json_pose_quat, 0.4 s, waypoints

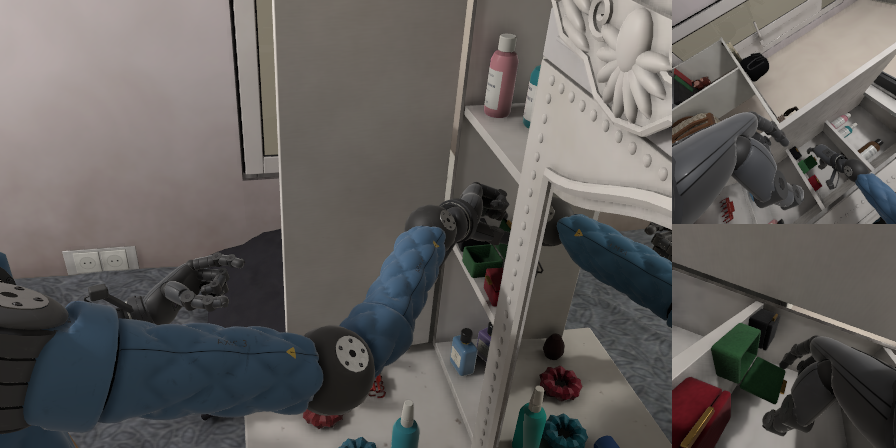R 770 -443 368, 65 -68 -34, 74 67 7, 44, tips 17 5 124, 27 87 125, 6 44 72, -13 40 65. L 453 -105 301, 31 -93 17, -94 -33 -11, 39, tips 17 -8 123, 27 -84 125, 6 -43 75, -13 -40 67. Camera -149 -696 948, 71 46 -54, 55 -84 1
{"right": {"position": [0.770, -0.443, 0.368], "rotation": [0.535, 0.348, 0.742, -0.206], "gripper": 0.044, "thumb": [0.017, 0.005, 0.124], "index": [0.027, 0.087, 0.125], "middle": [0.006, 0.044, 0.072], "ring": [-0.013, 0.040, 0.065]}, "left": {"position": [0.453, -0.105, 0.301], "rotation": [0.410, 0.500, -0.406, 0.646], "gripper": 0.039, "thumb": [0.017, -0.008, 0.123], "index": [0.027, -0.084, 0.125], "middle": [0.006, -0.043, 0.075], "ring": [-0.013, -0.040, 0.067]}}

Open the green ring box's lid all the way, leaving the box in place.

{"right": {"position": [0.738, -0.414, 0.381], "rotation": [0.511, 0.363, 0.755, -0.192], "gripper": 0.042, "thumb": [0.017, 0.006, 0.124], "index": [0.027, 0.086, 0.125], "middle": [0.006, 0.044, 0.075], "ring": [-0.013, 0.040, 0.066]}, "left": {"thumb": [0.017, -0.008, 0.124], "ring": [-0.013, -0.041, 0.066]}}
